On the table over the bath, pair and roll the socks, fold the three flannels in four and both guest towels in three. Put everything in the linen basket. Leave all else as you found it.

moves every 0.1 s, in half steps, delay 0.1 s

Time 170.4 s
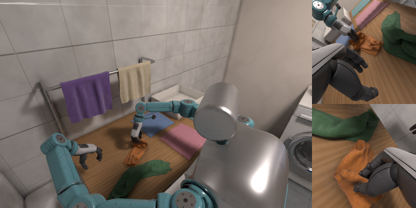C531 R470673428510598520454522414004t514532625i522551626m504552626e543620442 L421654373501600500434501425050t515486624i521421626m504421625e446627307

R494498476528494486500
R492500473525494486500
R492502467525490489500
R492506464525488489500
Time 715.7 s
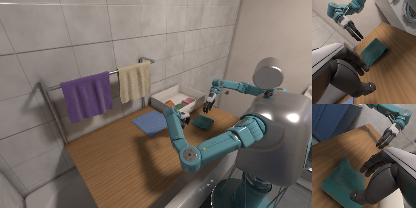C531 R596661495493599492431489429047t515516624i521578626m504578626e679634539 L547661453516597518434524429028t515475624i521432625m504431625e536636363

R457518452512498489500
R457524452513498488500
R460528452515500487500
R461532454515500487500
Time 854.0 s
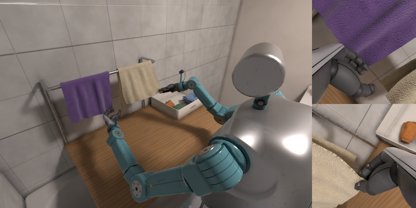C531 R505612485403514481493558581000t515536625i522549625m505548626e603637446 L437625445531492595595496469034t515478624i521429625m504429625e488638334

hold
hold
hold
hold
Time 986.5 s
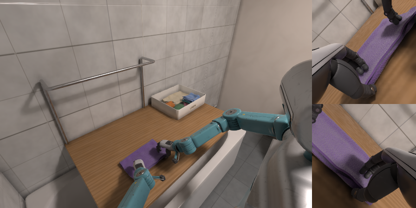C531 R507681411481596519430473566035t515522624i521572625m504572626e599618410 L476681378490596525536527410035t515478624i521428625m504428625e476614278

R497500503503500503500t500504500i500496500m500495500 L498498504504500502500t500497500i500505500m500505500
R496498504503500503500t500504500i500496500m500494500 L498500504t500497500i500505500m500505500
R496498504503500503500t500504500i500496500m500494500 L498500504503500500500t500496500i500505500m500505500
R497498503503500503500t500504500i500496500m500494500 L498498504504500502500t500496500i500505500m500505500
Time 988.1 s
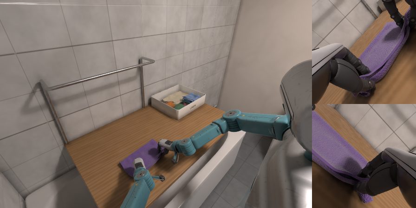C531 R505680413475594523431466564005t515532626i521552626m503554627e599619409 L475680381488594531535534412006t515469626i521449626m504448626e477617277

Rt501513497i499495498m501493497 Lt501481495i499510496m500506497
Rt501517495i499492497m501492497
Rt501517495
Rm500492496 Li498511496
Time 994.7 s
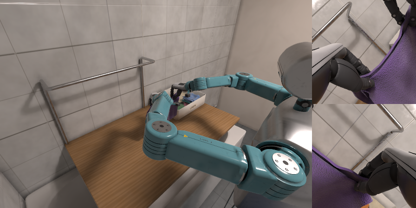C531 R531618481471591528435460565003t515534626i522552626m503553627e632587470 L500618449484592537531540414004t516467626i521448626m503449626e506576339

B514431496
B514430496
B514431496
B514432496
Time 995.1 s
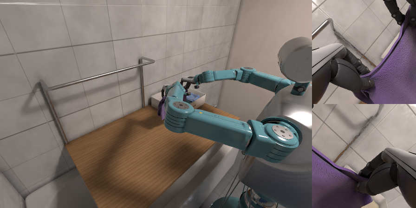C531 R550618508472591529436460566003t515534626i522552626m503553627e651587497 L519618478484592537530540413004t516467626i521448626m503449626e523576366

B514434496
B513436496
B512439496
B512442496
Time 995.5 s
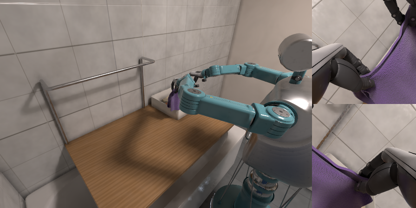C531 R569618534472591529437460566003t515534626i522552626m503553627e669587521 L536618503485592537528540413004t516467626i521448626m503449626e540576392

B511446497
B510451497
B509456497
B508461498
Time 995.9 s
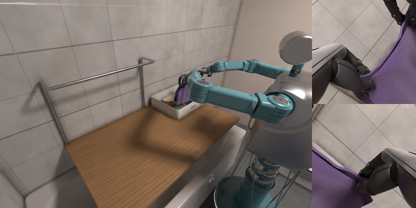C531 R583618554472591529438460567003t515534626i522552626m503553627e684587539 L551618523485592537528540412004t516467626i521448626m503449626e553576412

B507467498
B506473498
B504479499
B503486499
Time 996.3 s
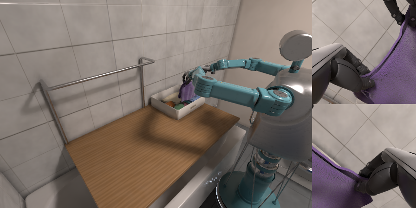C531 R591618565472591529438460567003t515534626i522552626m503553627e692587550 L559618535485592537527540412004t516467626i521448626m503449626e560576423

B502493499
hold
hold
hold
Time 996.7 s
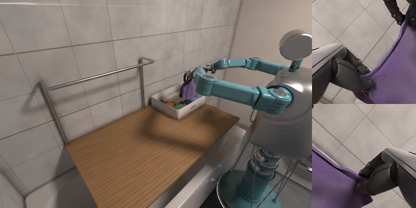C531 R592618566473591530438460567003t515534626i522552626m503553627e693587551 L559618536485592537527540412004t516467626i521448626m503449626e561576425

hold
hold
hold
hold
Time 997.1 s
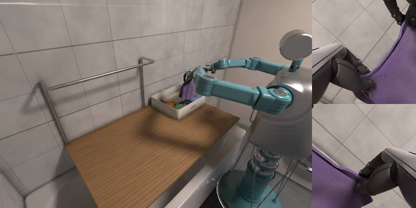C531 R592618566473591530438460567003t515534626i522552626m503553627e693587551 L559618536485592537527540412004t516467626i521448626m503449626e561576425

hold
hold
R500498500 L500498500
Re500504503 Le497504500
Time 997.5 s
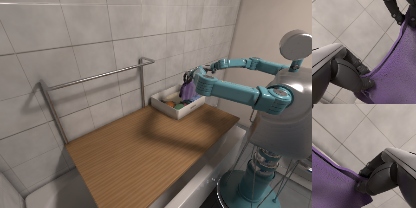C531 R592617566473591530438460567003t515534626i522552626m503553627e693587551 L560618536485592537527540412004t516467626i521448626m503449626e561576425

hold
Re500512506 Le496510498
Re498514507 Le496510498
Re497516508 Le494514500
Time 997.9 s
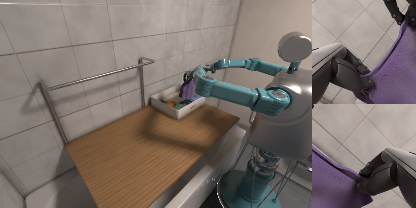C531 R592618566473591530438460567003t515534626i522552626m503553627e692590552 L560618536485592537527540412004t516467626i521448626m503449626e560578425

R500496500e497514508 L500496500e494514500
Re497518508 Le493516498
Re495520510 Le493516498
Re494522511 Le493520501
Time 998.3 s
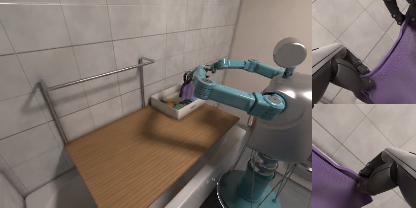C531 R592617566472591530438459567003t515534626i522552626m503553627e691593554 L560617536485592537527540412004t516467626i521448626m503449626e559581425

Re492524509 Le493522501
R500496500e494520508 Le493520501
Re494518508 Le493520501
Re492520509 Le493522501
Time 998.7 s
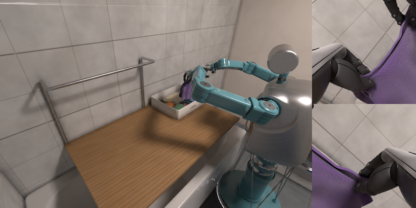C531 R592617566472591530438459567003t515534626i522552626m503553627e690598556 L560617536485592537527540412004t516467626i521448626m503449626e557586425

Re491524511 Le493522504
Re490524509 Le493524504
Re490522509 Le493524504
R500500500e490522509 Le493524504
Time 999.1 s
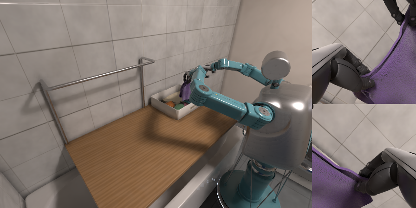C531 R592617566472591530438460567003t515534626i522552626m503553627e688603558 L560617536485592537527540412004t516467626i521448626m503449626e556591426

Re490524509 Le491526505
Re488522508 Le494524505
Re488520508 L500500500e494524505
Re488520508 Le494524505
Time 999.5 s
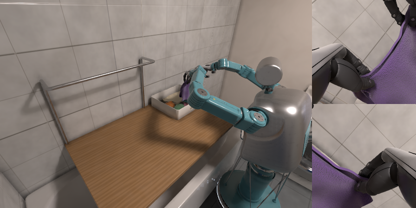C531 R592617566472591530438459567003t515534626i522552626m503553627e686608560 L560617536485592537527540412004t516467626i521448626m503449626e554597427

R500502500e490518507 Le494520505
Re493514504 Le496514504
Re494510503 L501500499e497510503
R499504501e494508503 Le497510503
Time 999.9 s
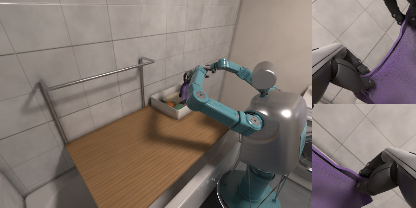C531 R592617566472591530438459567003t515534626i522552626m503553627e684611561 L560617536485592537527540412004t516467626i521448626m503449626e553600428

R497506503e497506503
hold
hold
hold
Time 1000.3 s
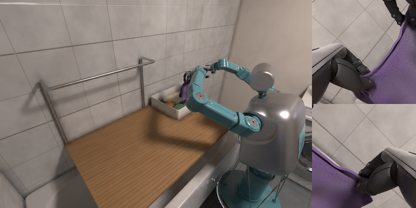C531 R592617566472591530438459567003t515534626i522552626m503553627e683612562 L560617536485592537527540412004t516467626i521448626m503449626e553601429

hold
hold
hold
hold
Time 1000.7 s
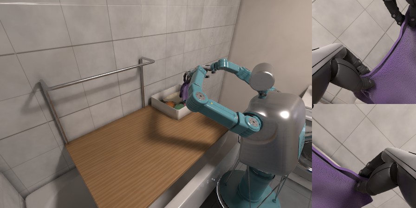C531 R592617566472591530438460567003t515534626i522552626m503553627e683612562 L560617536485592537527540412004t516467626i521448626m503449626e553601429

hold
hold
hold
hold
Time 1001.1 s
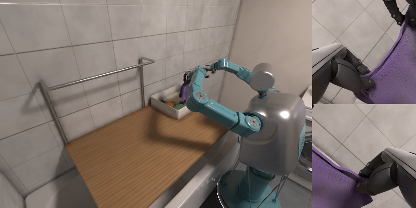C531 R592618566472591530438460567003t515534626i522552626m503553627e683612562 L560618536485592537527540412004t516467626i521448626m503449626e553601429

hold
hold
hold
hold
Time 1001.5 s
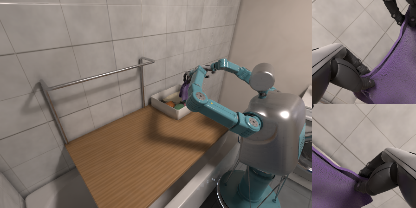C531 R592618566472591530438460567003t515534626i522552626m503553627e683612562 L560618536485592537527540412004t516467626i521448626m503449626e553601429

hold
hold
hold
hold
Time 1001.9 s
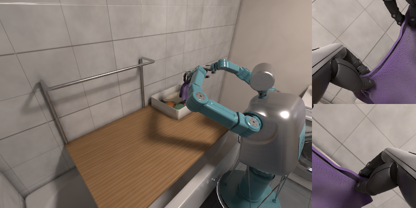C531 R592618566472591530438460567003t515534626i522552626m503553627e683612562 L560618536485592537527540412004t516467626i521448626m503449626e553601429

hold
hold
hold
hold
hold
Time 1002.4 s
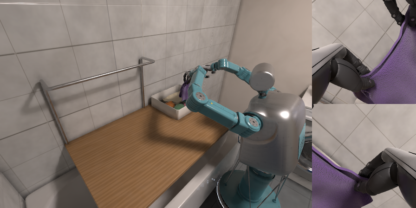C531 R592618566472591530438460567003t515534626i522552626m503553627e683612562 L560618536485592537527540412004t516467626i521448626m503449626e553601429

hold
R493500507501500501500 L493500507501500501500
R485500516503500503500 L484500515503500503500
R476502524505500503500 L475502523504500504500
R470500529507500505500 L469502528507500505500
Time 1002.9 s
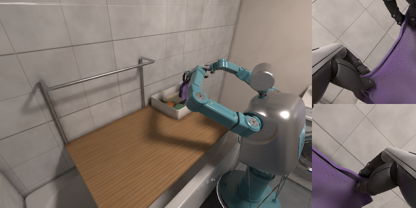C531 R589618569471590531439457567003t515534626i522552626m503553627e682613561 L556618539484591539526542413004t516467626i521448626m503449626e553602430

R466500533507500507500 L466500531508502506500
R464500535508500509500 L464500532507502507500
R464502535508502506500 L464500535507500507500
R465502536508502506500 L464500535509500508500e505506520
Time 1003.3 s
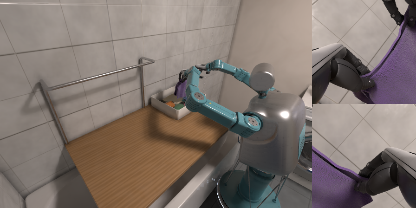C531 R581618577467587536441451565003t515534626i522552626m503553627e678615560 L549618546480588543524547415004t516467626i521448626m503449626e553605435

R465500536508500509500 L464500535509500508500
R465500536508500509500 L466500533508500509500
R465502536508500506500 L465504536507500507500
R465504536508500506500e481502490 L463504536508500506500
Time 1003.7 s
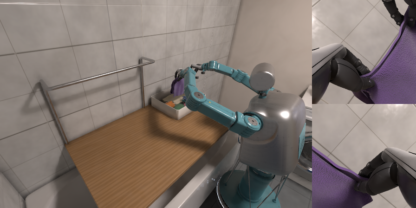C531 R574618585463584541444445562003t515534626i522552626m503553627e674616559 L541618554475584548521553418004t516467626i521448626m503449626e555607440

R465506536508500509500 L465506536508500506500
R468508536508500509500i499491496 L467510535507500507500
R468514536508500506500 L467512535507500507500
R468516536508500506500 L467516535508500506500
